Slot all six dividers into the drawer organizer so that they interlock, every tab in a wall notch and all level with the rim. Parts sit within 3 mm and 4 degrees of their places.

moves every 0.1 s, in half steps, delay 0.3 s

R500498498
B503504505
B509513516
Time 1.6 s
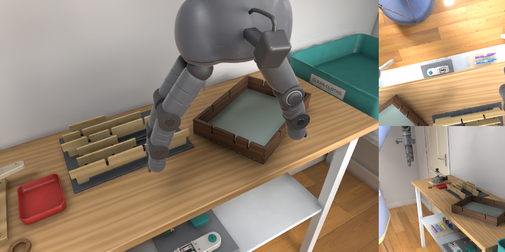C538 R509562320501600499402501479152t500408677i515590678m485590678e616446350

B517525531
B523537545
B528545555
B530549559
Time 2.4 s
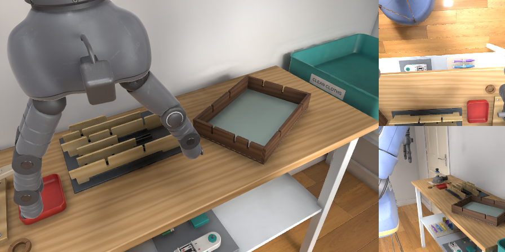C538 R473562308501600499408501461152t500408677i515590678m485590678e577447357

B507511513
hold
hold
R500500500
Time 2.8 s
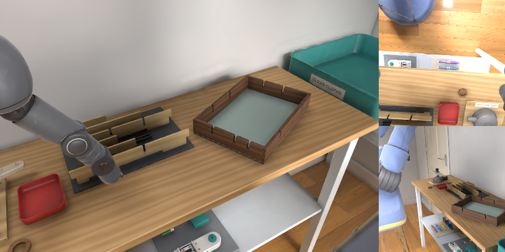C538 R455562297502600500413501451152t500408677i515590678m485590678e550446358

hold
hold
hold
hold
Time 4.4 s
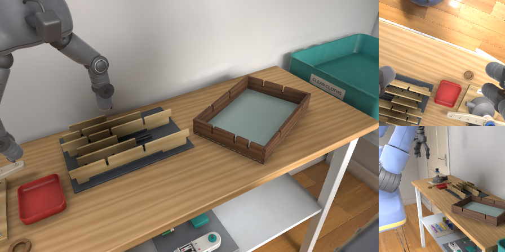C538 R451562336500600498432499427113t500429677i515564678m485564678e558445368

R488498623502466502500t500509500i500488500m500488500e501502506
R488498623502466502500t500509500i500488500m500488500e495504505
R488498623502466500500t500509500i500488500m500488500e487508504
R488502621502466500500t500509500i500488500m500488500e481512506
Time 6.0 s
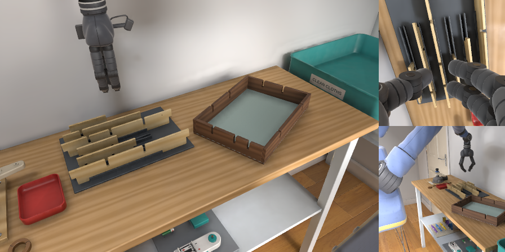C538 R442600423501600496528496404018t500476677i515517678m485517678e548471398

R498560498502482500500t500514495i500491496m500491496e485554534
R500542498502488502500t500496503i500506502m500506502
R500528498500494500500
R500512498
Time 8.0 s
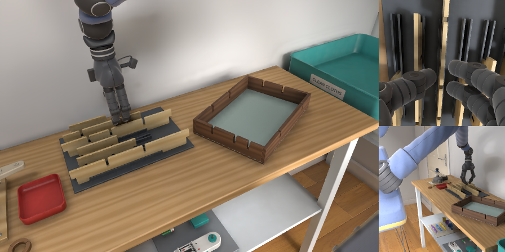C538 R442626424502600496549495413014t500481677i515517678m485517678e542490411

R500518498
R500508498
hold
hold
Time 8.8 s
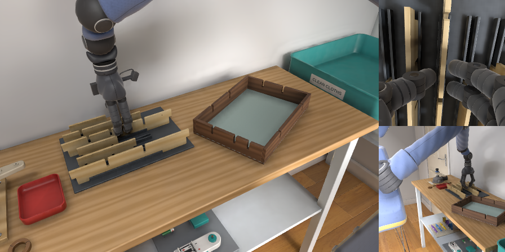C538 R442635423502600496549496413014t500481677i515517678m485517678e540495413

Rt500505500i500495500m500495500
Rt500505500i500495500m500495500
Rt500502499i500499499m500499499
Rt500509496i500493497m500493497
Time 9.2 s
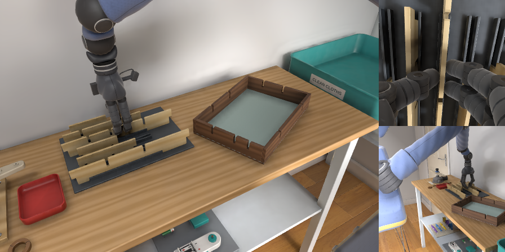C538 R442635424502600496549496413005t500486677i515513678m485513678e540495413

Rt500517491i500487494m500487494
R500494498t500523488i500482492m500482492
R500470498
R501444496i500482492
R508422497500504500500e520460484
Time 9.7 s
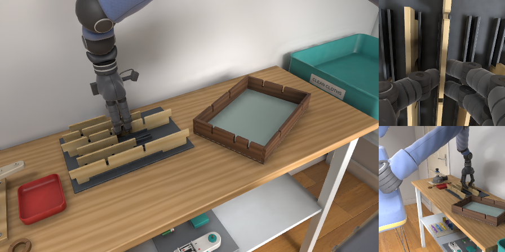C538 R442635424502600496549496413001t500488677i515512678m485511678e540495413

R522412501500508500500e534454488
R554426507500526500500e563462512
R583450511500546500500e586476535
R593474514498558500500e591494546
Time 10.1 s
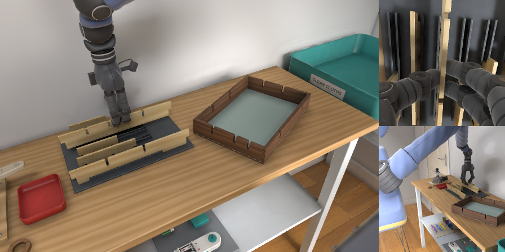C538 R443625424502600496548496413000t500489676i515511678m485511678e543489411

R589486512498560498500
R583494511498562498500
R582496509498562498500
R585498511498562498500e584514539
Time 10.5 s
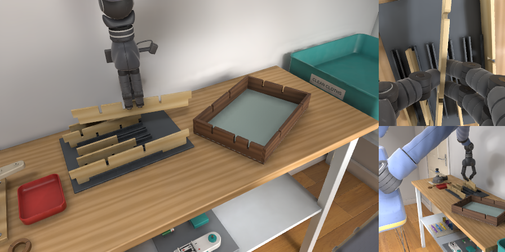C538 R457613426500600496521496402000t500489676i515511678m485511678e561483417

R583498511500562498500e582512533
R583498511500562498500e583516531
R583498511498560498500e585518529
R583498511498560498500e585518525
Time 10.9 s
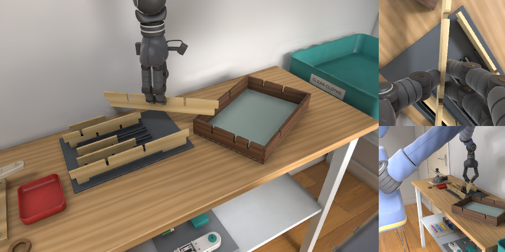C538 R476613429499600496476496403000t500489676i515511678m485511678e580485426

R583498511498562500500e586518521
R583498511498562500500
R583496511498560498500
R584498509498560498500
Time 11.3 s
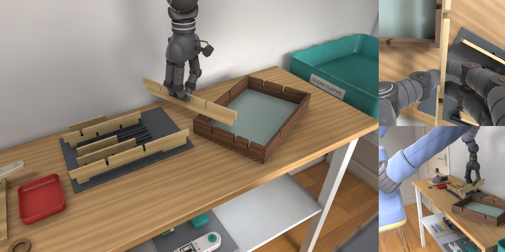C538 R494613432498600496435496424000t500489676i515511678m485511678e600487432

R582498509498560498500e586520507
R581498511498560500500e587518501
R583496511498562500500e589520500
R583500511498562500500e587524497
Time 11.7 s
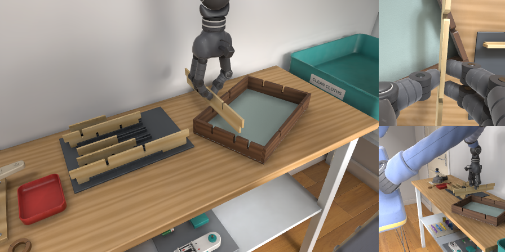C538 R512613435496600497408495461000t500489676i515511678m485511678e620492436

R584502509498560498500
R582506509500560498500
R577508510500558500500
R567512509498552500500e570530493
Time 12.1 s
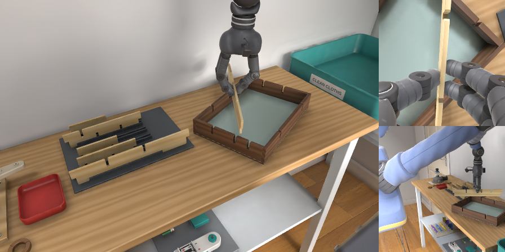C538 R530613438495600497400495506000t500489676i515511678m485511678e640495435

R556516507498544500500e553524493
R534518502500530498500
R518518498500518498500
R506510499
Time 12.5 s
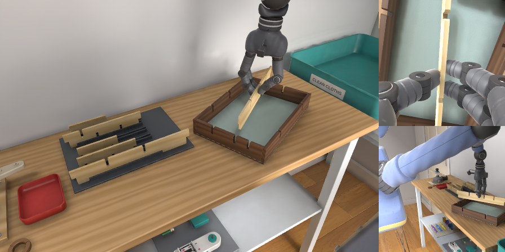C538 R547616441494600499412495547000t500489676i515511678m485511678e657502434

R502500498500502500500
hold
hold
R495502495504500503500
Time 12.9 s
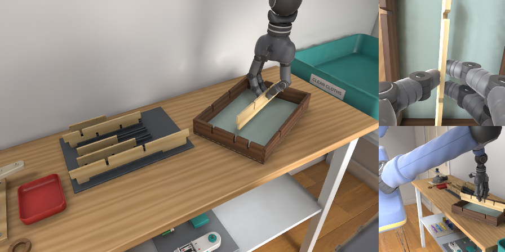C538 R552620442495600499420496560000t500489676i515511678m485511678e661505434

R489510494506500503500
R493518495504500503500
R497522496
R500524498
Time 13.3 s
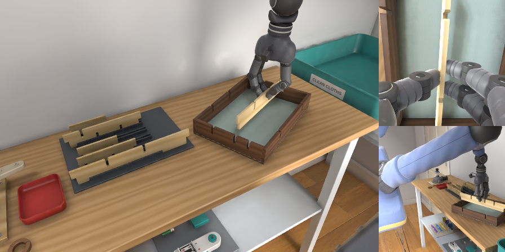C538 R552620441494600500420495560000t500489676i515511678m485511678e662505434

R500520498
R498516498
R498512498
R500510500
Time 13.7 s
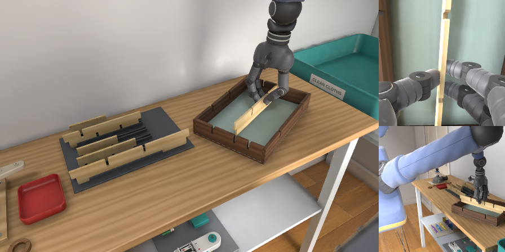C538 R551625441493600502421493560000t500489676i515511678m485511678e661508435

R504508503e504508501
R504514503e504508501
R502520502
R502526500502500498500
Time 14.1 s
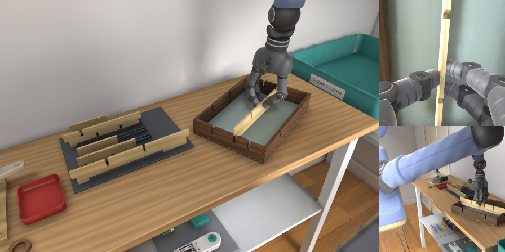C538 R551628441493600502420493560000t500489676i515511678m485511678e661510436

R500528498
R499526496503500496500
R499524496504500497500
R499524496
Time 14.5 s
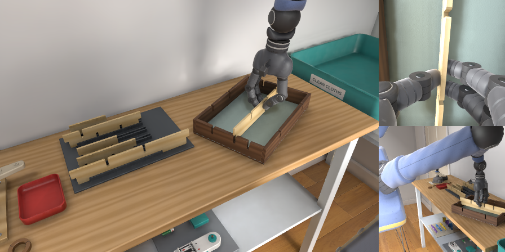C538 R551630441493600502420493560000t500489676i515511678m485511678e660510436

R501524496
hold
hold
hold
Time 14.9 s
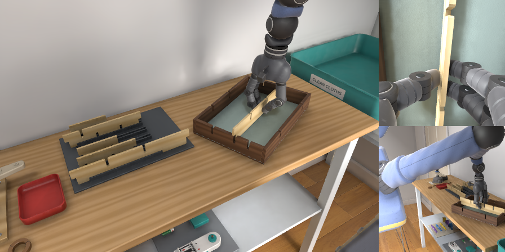C538 R551634441494600505420493560000t500489676i515511678m485511678e658511438

R499496496
R501492496
R503492496
R503494494502498500500
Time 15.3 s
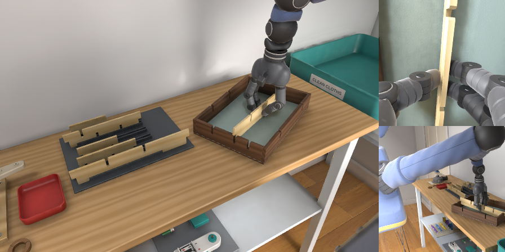C538 R551636441494600505420493560000t500489676i515511678m485511678e657512438

R503496494
hold
hold
hold
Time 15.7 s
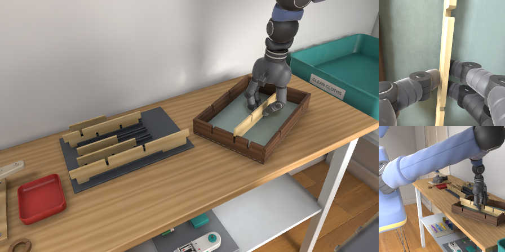C538 R552635441494600505420492559000t500489676i515511678m485511678e658512438

R499500496502500498500
R499504496504500499500
R499508496504500497500
R499510496504500497500e483494504
R499510496504500497500e483494504
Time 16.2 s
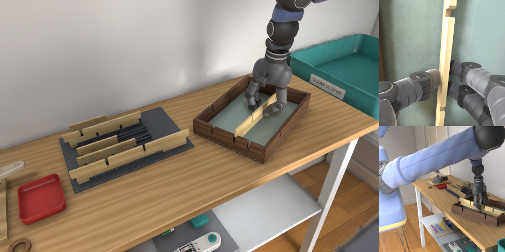C538 R552636441495600506420492559000t500489676i515511678m485511678e658512438

R499506496506500497500e487502506
R499508496e491510507
R499508496
hold
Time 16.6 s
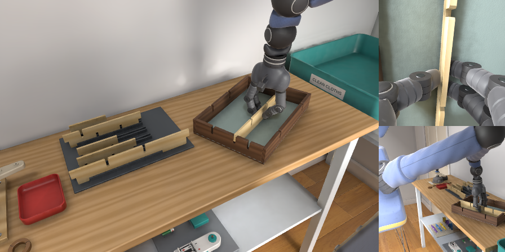C538 R552638440497600509420492559000t500489676i515511678m485511678e654510439

hold
Rt500511495i500491496m500490496
R499500496t500499500i500499500m500499500
R499498496t500498500i500501500m500501500
Rt500497500i500502500m500503500
R500494498t500497500i500504500m500504500
R500488498t500496500i500505500m500504500
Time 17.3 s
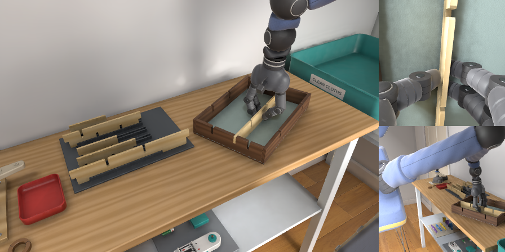C538 R552639440497599511420491559001t500488676i515512678m485512678e653511439

R499474496
R499458496t500497501i500502500
R497436496e514472482
R491424493500496500500e509462479
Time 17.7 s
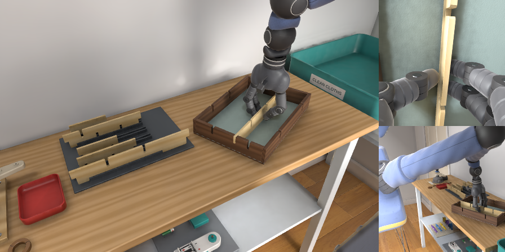C538 R552638440497599511419492559009t500484676i515516678m485516678e653510439

R460426481498482500500e481462487
R432440467498464500500e452462496
R420464463498450498500e439472504
R422480466498440498500e441482506
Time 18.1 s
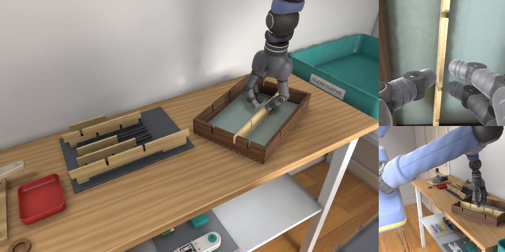C538 R551626440497599511419491558014t500482677i515518679m485517678e655504436

R426492466498438500500e444492509
R428494464498438500500e444494509
R428496466498440500500e440494508
R426498466498440500500e437494506
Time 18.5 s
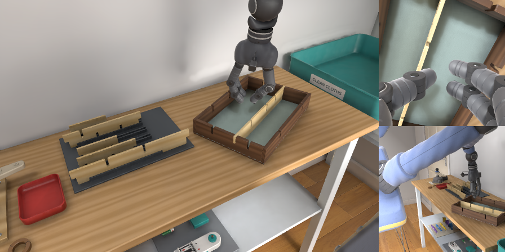C538 R535618433495600508404493527014t500481677i515518679m485517678e642497435

R426498464500438500500e435492504
R426496466500438500500e433494501
R426496466498438500500e429494501
R426498466498438500500e426494498
